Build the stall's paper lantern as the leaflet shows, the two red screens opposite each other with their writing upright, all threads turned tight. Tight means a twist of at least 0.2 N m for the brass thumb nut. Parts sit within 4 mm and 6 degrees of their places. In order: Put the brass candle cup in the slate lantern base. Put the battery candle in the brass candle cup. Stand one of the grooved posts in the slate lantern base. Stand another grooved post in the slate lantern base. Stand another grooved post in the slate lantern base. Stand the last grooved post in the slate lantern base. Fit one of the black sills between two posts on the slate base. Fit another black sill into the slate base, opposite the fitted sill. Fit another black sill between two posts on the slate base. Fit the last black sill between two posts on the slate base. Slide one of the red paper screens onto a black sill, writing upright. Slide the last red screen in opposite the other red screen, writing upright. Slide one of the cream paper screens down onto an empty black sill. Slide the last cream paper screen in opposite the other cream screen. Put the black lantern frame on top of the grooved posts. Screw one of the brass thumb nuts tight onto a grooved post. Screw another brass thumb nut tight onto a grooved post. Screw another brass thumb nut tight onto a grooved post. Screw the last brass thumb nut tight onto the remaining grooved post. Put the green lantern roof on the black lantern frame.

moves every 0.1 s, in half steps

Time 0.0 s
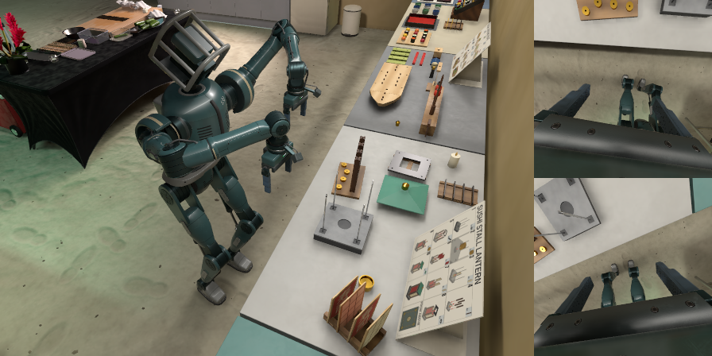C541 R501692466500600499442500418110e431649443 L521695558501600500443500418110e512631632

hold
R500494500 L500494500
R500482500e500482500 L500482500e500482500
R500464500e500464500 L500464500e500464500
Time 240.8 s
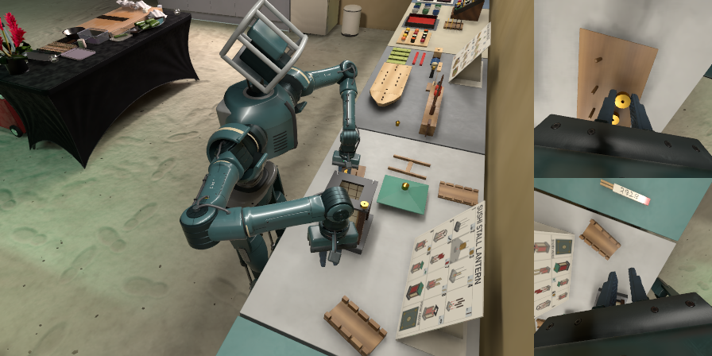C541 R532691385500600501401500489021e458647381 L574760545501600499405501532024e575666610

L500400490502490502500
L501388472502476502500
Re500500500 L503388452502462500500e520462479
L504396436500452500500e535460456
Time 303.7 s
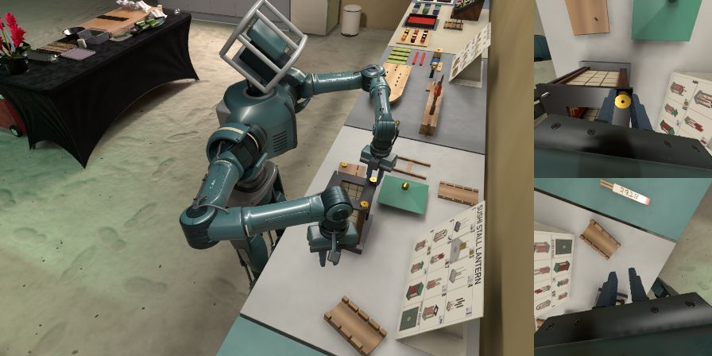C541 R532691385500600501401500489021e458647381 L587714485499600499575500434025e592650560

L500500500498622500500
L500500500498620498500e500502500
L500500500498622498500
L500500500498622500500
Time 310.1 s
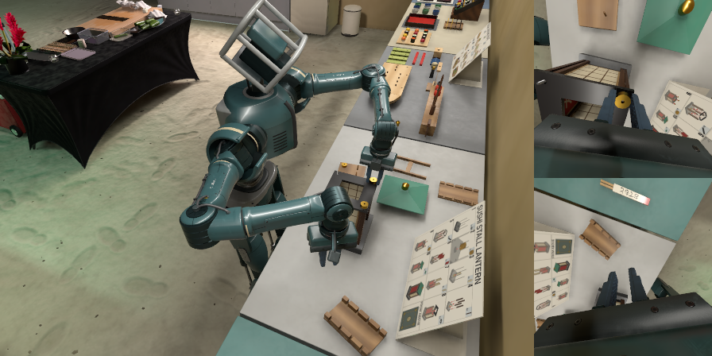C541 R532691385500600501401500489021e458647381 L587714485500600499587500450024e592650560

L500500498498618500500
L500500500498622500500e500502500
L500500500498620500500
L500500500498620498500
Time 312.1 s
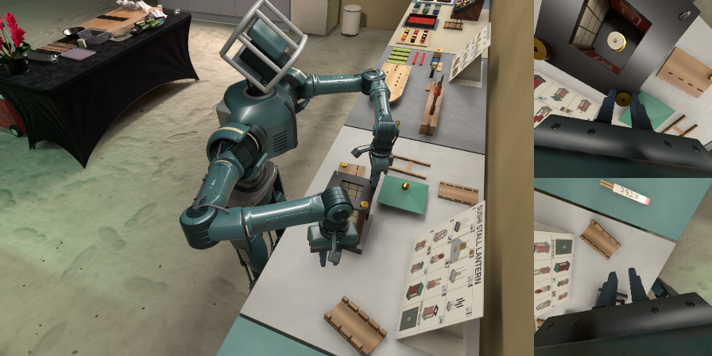C541 R532691385500600501401500489021e458647381 L587714485500600498519502598026e593654560

L500500502500576500500
L500500502500530500500
hold
hold
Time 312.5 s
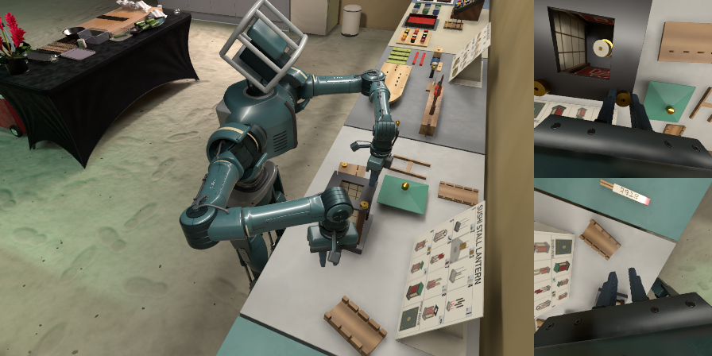C541 R532691385500600501401500489021e458647381 L587714485500600499549501587024e593655560

L500500502500502500518
hold
hold
hold
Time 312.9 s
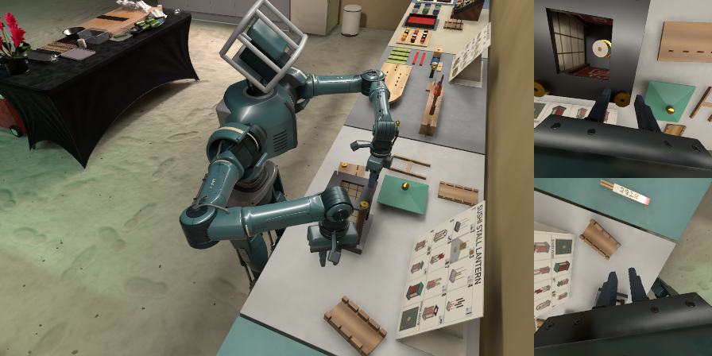C541 R532691385500600501401500489021e458647381 L587714485500600499550501587042e593655560

L500496500
L500476500
L503454507500498500503e498472510
L512450535500482500500e497470538
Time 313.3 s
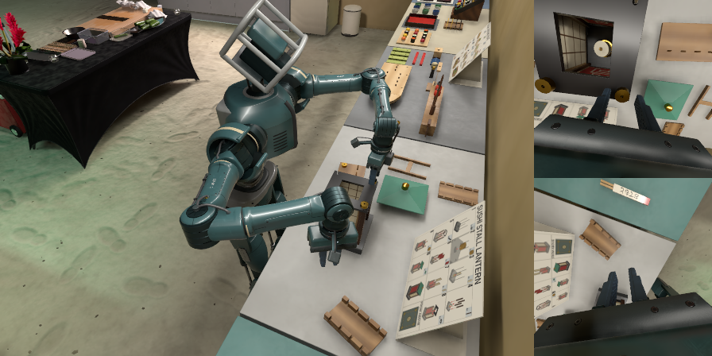C541 R532691385500600501401500489021e458647381 L587710485500600499550501587045e592652561

L520458567500466500500e494476566
L529476599500450500500
L533494618502440500500
L528512625502434500500
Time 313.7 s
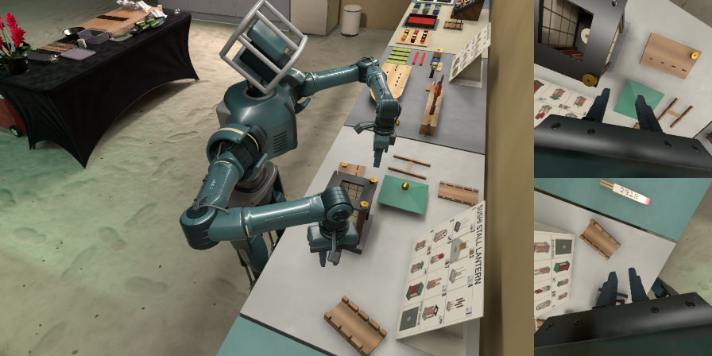C541 R532691385500600501401500489021e458647381 L593704504500600499518501598045e590650580

L518524623502434500500
L508540621500434500500e451520611
L501552618500436500500e442522605
L491566612502436500500e438524594
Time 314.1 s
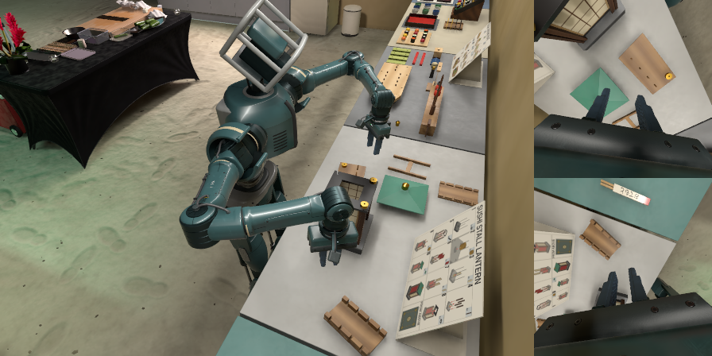C541 R532691385500600501401500489021e458647381 L595710527501600499476502597045e580654605

L483576603502438502500
L477582593500442502500
L472590586500446500500
L469598580502446500500
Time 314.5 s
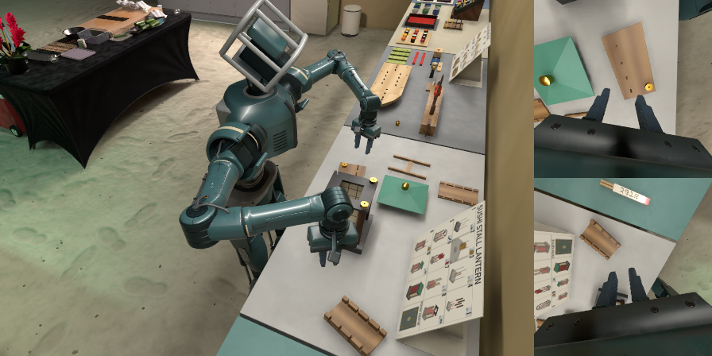C541 R532691385500600501401500489021e458647381 L590729551500600499432501574045e565660621

L467602571502448500500
L465602567500450500500
L466596561500454500500
L472580550500462500500
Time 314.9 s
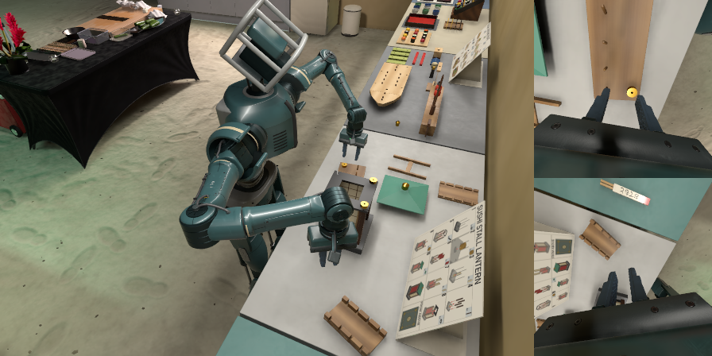C541 R532691385500600501401500489021e458647381 L583750566500600500410500544045e556662628

L481558535500474500500
L490530519500486500500
L497510506
hold
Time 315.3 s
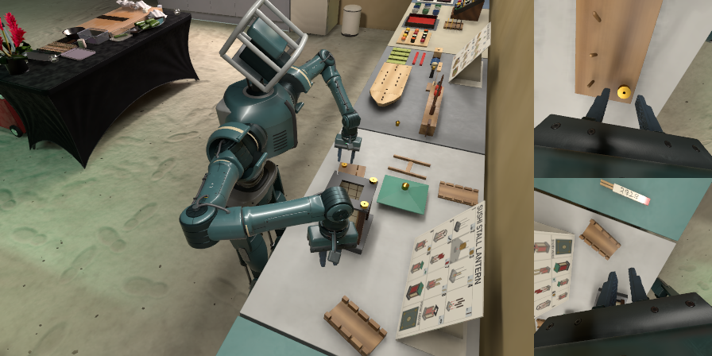C541 R532691385500600501401500489021e458647381 L580758571500600500405500533045e554663629

hold
L498512500
L496526499502500500500
L498534500
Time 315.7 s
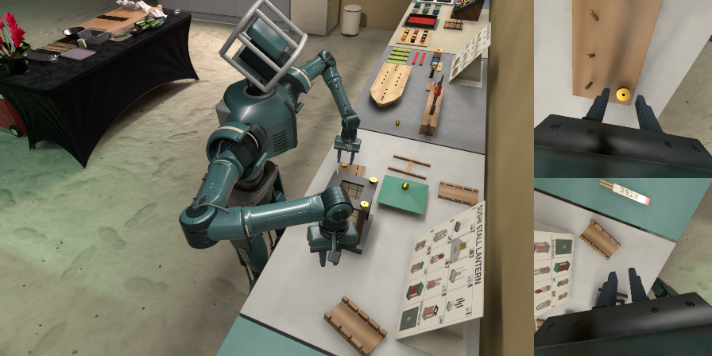C541 R532691385500600501401500489021e458647381 L579761571500600500406500533045e556664628

L500532500
L500520500
hold
hold
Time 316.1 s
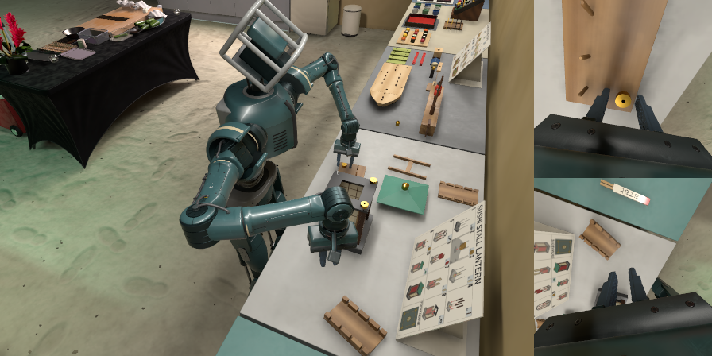C541 R532691385500600501401500489021e458647381 L579766571500600500406500533045e558665626

L500500500500500500460
L500500500500500500460
L500500500500500500460
L500500500500500500463
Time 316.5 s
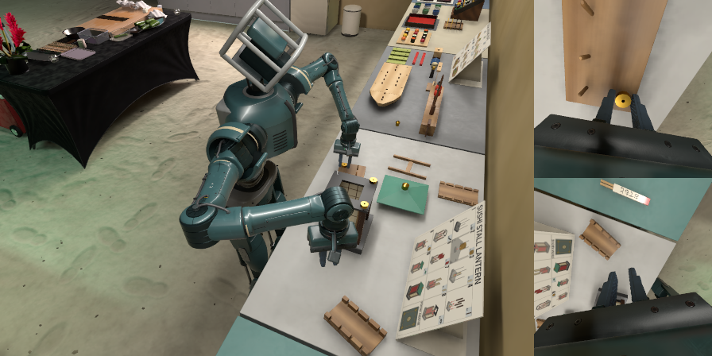C541 R532691385500600501401500489021e458647381 L579766571500600500406500533027e558665626

hold
hold
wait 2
L501478492500494500500
L503452482500486500500
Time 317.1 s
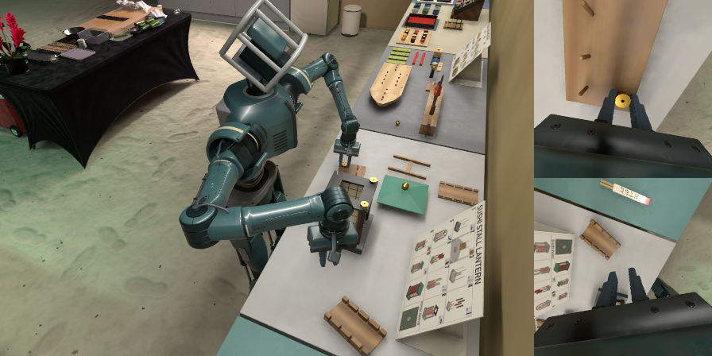C541 R532691385500600501401500489021e458647381 L579764570500600500405500531024e557665626

L505426464500472500500
L506408448500460500500
L508398436502452500500
L506398432502448500500
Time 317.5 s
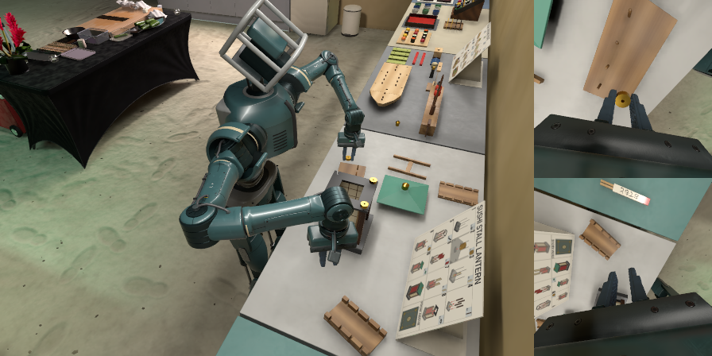C541 R532691385500600501401500489021e458647381 L581746560500600500400500505024e559663626

L503398427502444500500e549486466
L498400422500442500500e557480456
L493406417500440500500e563480445
L487412414500436502500e567480433
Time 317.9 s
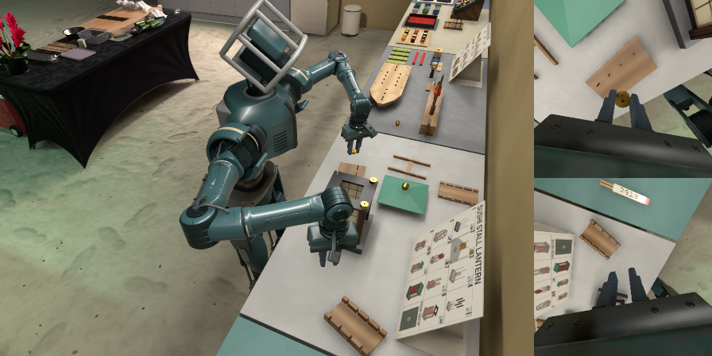C541 R532692385500600501401500489021e458647381 L581727546500600500405500468024e570660617

L480420413500434500500e565474423
L474430412500432500500e562470418
L467442413500432500500e556468409
L463454414500432500500
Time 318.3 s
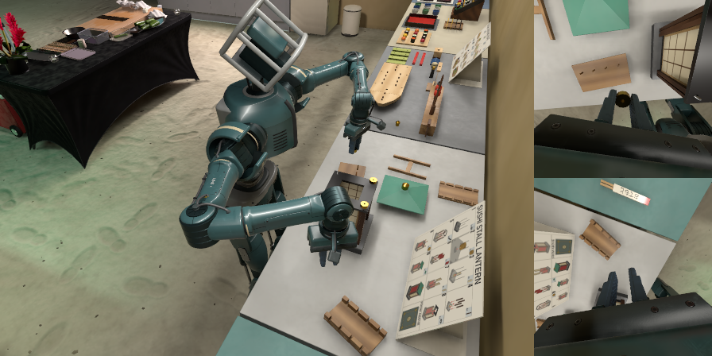C541 R532691385500600501401500489021e458647381 L576709525500600500436500424024e583653599

L454468416500432500500
L448478419500432500500
L445488425500432500500
L444492429498436500500
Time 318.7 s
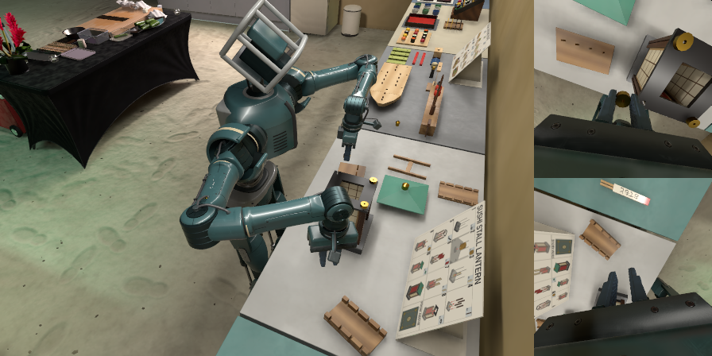C541 R532691385500600501401500489021e458647381 L565704507499600501480501402024e590649578

L454496443498448500500
L467500459498462500500
L482502478498478500500
hold
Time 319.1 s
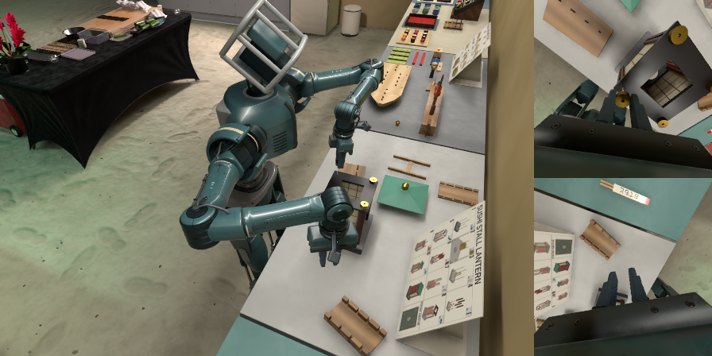C541 R532691385500600501401500489021e458647381 L557704498499600500508500400024e592647565

hold
hold
L502514502
L502528502
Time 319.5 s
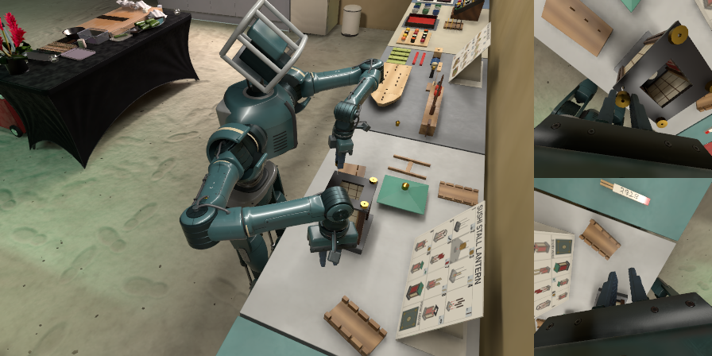C541 R532691385500600501401500489021e458647381 L557704498499600499509499400024e592647565

L500532502e502512500
L500526500e502506500
L500518500
L500516500
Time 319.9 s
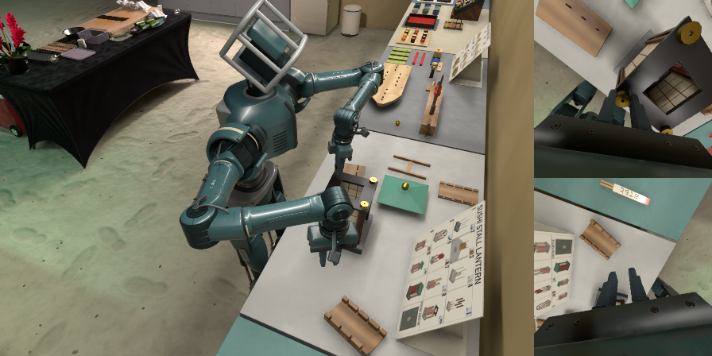C541 R532691385500600501401500489021e458647381 L557711498499600499509499400024e592649565

L500514500
L500512500
L500506500
L502502500
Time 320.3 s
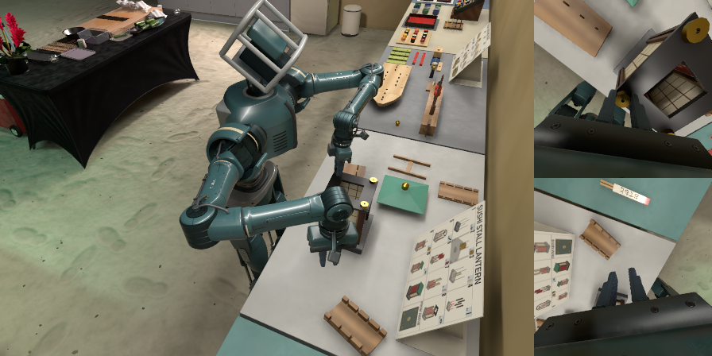C541 R532691385500600501401500489021e458647381 L557713498499600499509499400024e592651565

L502502500
hold
L502502500500508500500
L502502500500548500500
L502502500500590500500
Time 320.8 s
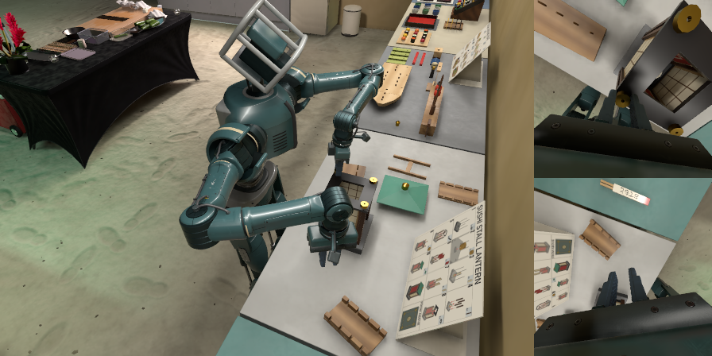C541 R532691385500600501401500489021e458647381 L557713498499600499486499401024e592651565

L502502500500610500500
L502502500500616500500e499500496
L502502500500616500500
L502502502500616500500
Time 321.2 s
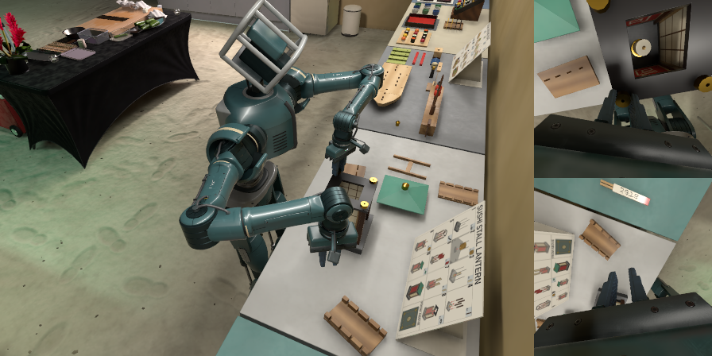C541 R532691385500600501401500489021e458647381 L557713498499600499417499444024e592652564

L502502502500616500500
L502502502500618502500e500500502
L502502502500618502500
L502502502500616500500
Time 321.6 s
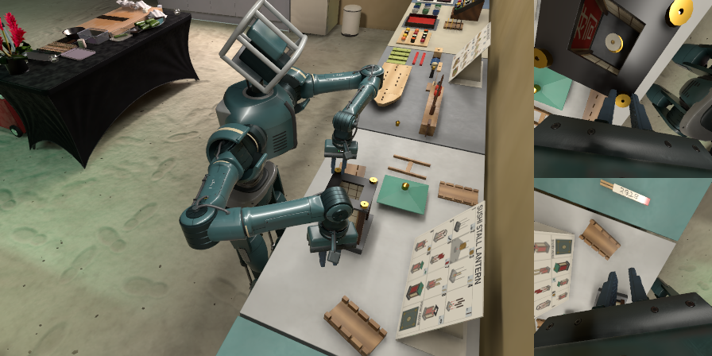C541 R532691385500600501401500489021e458647381 L557713498499600499403499525024e592652564

L504502503500616500500
L504502503500616500500e501502504
L504502503500616500500
L504502503500616500500
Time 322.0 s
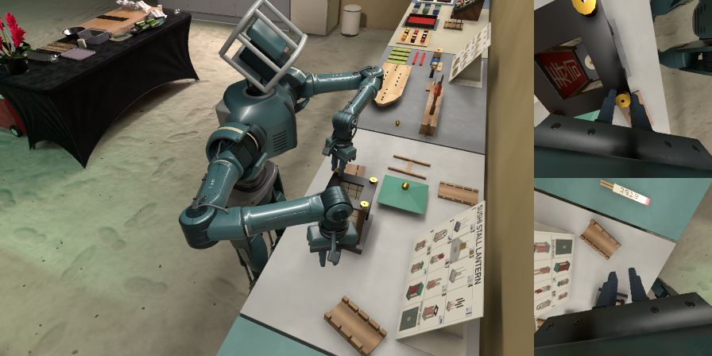C541 R532691385500600501401500489021e458647381 L556713498499600499454500589024e593653564

L504502503500618500500
L504502503500618500500e500502502
L506502503500616500500
L506502501500616502500
